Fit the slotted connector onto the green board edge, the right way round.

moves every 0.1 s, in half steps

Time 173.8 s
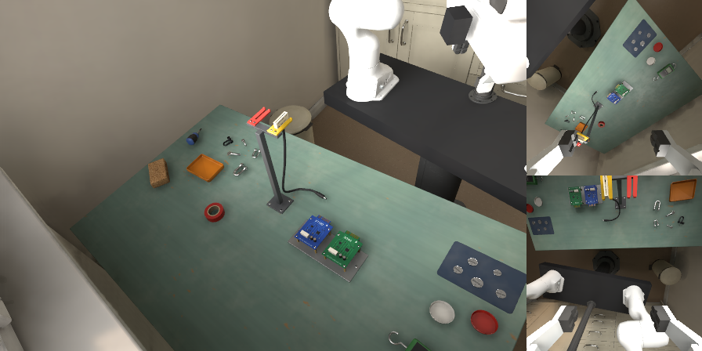C547 R510578451500599488428509569080e568560556 L562584363494600506498506400080e678567368

hold
L488504505502490502500
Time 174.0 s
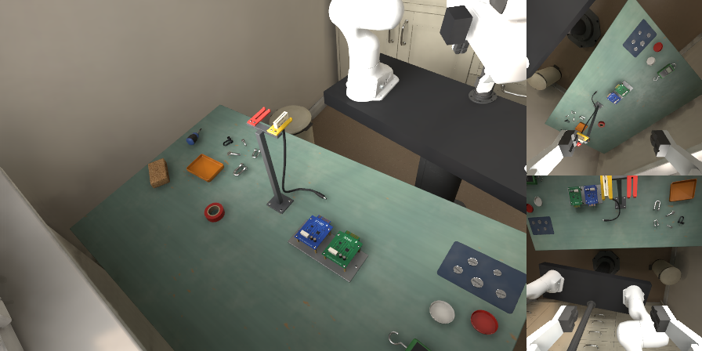C547 R510578451500599488428509569080e568560556 L562584363493600506499506400080e678567368

L473510514506474503500
L454518524510458505500
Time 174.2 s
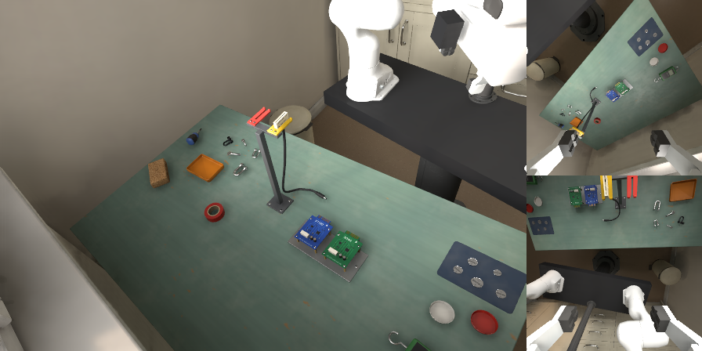C547 R510578451500599488428509569080e568560556 L558585365491599509512510401080e677566370

L439524532517444507500
L429528536521436506500
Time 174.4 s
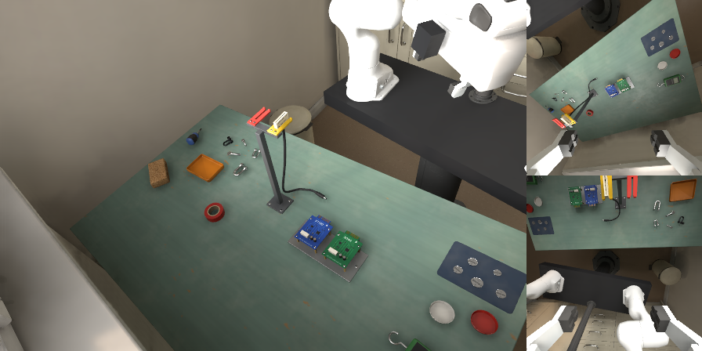C547 R510578451500599488428509569080e568560556 L550588369487598513534517408080e674565373

L427528537521436506500
L429530536522436504500
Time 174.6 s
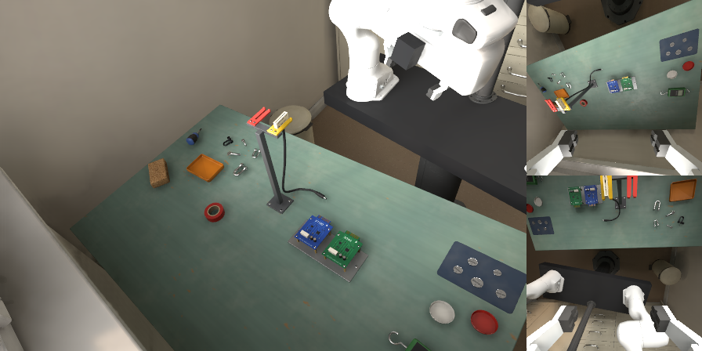C547 R510578451500599488428509569080e568560556 L542591373482597517556524421080e670563377

L429530536524436504500
L429530536526438502500
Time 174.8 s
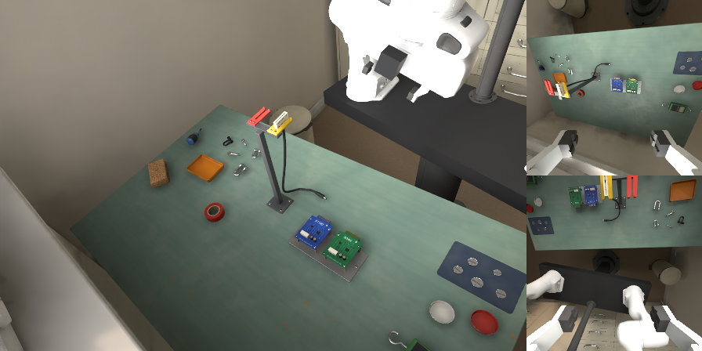C547 R510578451500599488428509569080e568560556 L534595377477595521574531440080e666562381

L431530538528438501500
L429530538530438499500
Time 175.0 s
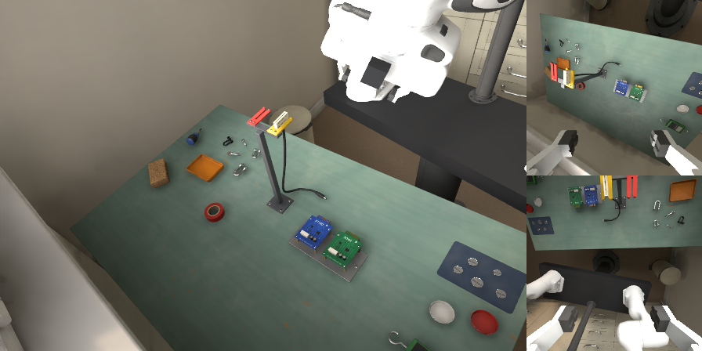C547 R510578451500599488428509569080e568560556 L526598381471592525586536464080e661561386

L431532538532440499500
L431532540532442497500
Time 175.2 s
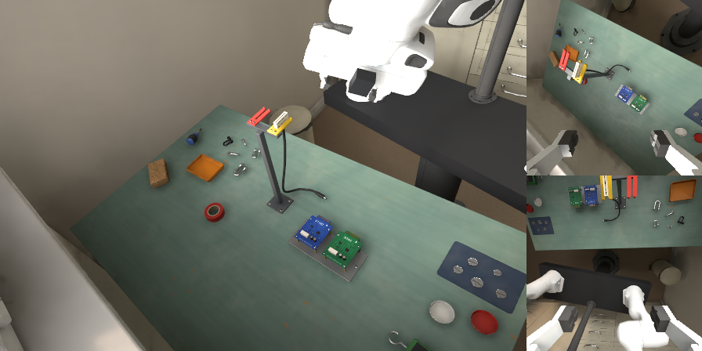C547 R510578451500599488428509569080e568560556 L519602386466590529592538489080e655561391

L433534538534442495500
L431534538536442495500
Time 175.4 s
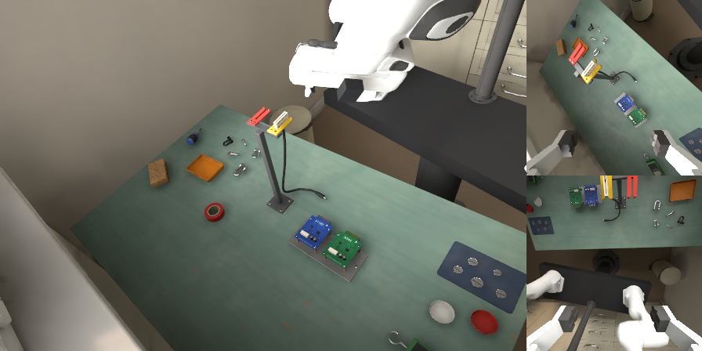C547 R510578451500599488428509569080e568560556 L511606390462586533592535516080e649561397

L433536538537444493500
L435538540539446492500e445518557
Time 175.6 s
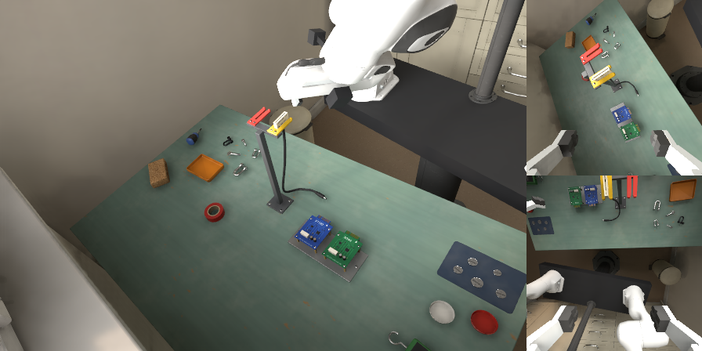C547 R510578451500599488428509569080e568560556 L504610394457583536587528540080e643563403

L435540542541446490500e447522555
L445538539537452491500e454524544
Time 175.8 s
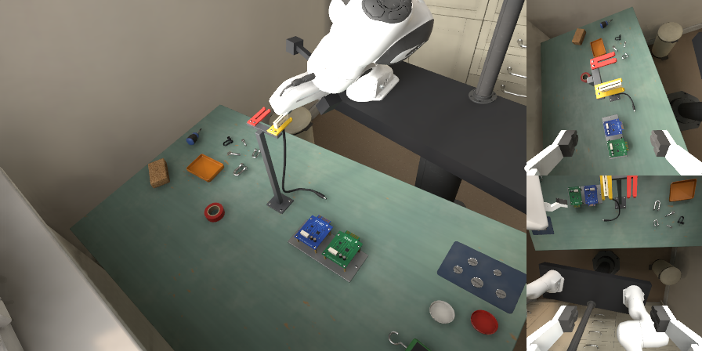C547 R510578451500599488428509569080e568560556 L497614399453579539578516561080e637566409

L457534532534462493500
L466526525526472496500
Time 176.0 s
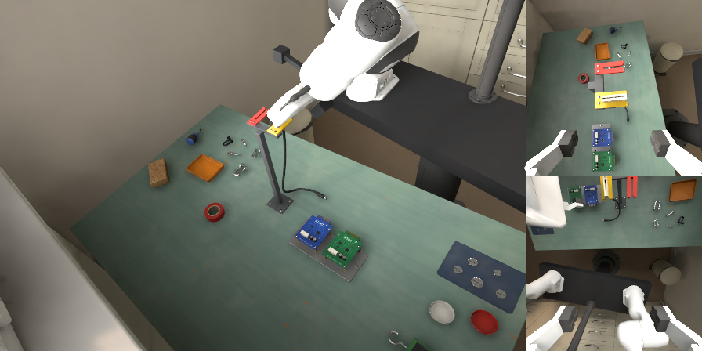C547 R510578451500599488428509569080e568560556 L492618402449575542569506572080e633568413

L478520518518480496500
L487510509512488497500
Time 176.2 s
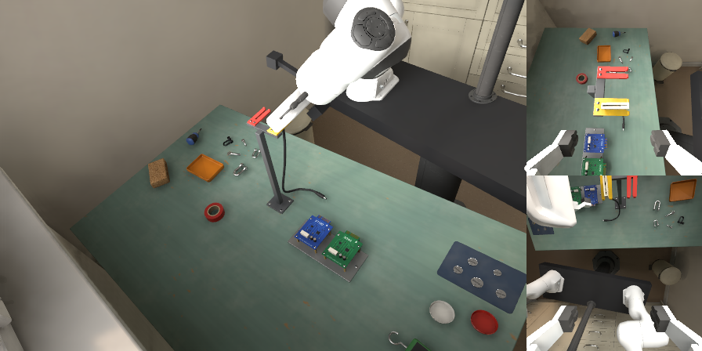C547 R510578451500599488428509569080e568560556 L490619403448574543564501577080e631569415

L496504504
hold
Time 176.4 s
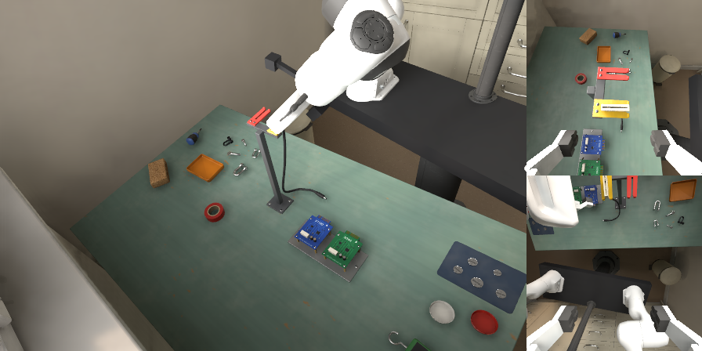C547 R510578451500599488428509569080e568560556 L490620404448573543563499578080e630570415

hold
L498500500500500502484
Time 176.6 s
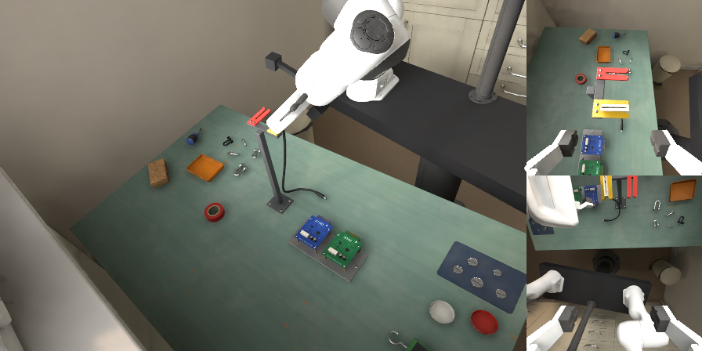C547 R510578451500599488428509569080e568560556 L490620404447573543563500578080e630570415

L496502504505500508500
L493506509511500515500
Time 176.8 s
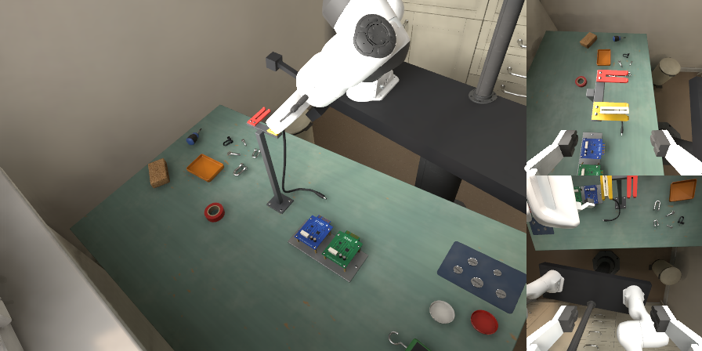C547 R510578451500599488428509569080e568560556 L489620404444570545563500578080e630570415

L489510511518500520500
L487510513520500524500
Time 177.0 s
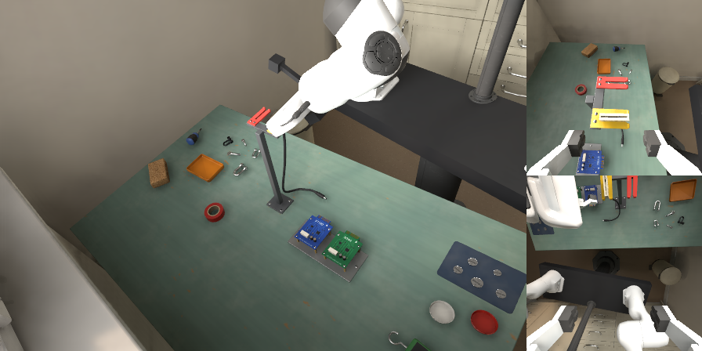C547 R510578451500599488428509569080e568560556 L488621406439561550563500577064e630569414

L489512513520500526500
L489512511522500526500
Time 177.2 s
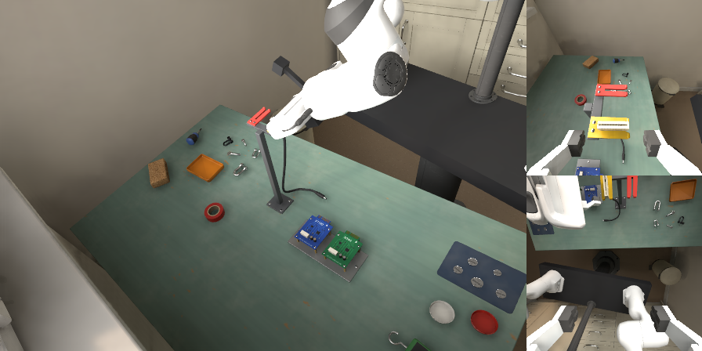C547 R510578451500599488428509569080e568560556 L486623407433551554563500577064e630570413

L489514511522500524500
L489512511520500524500
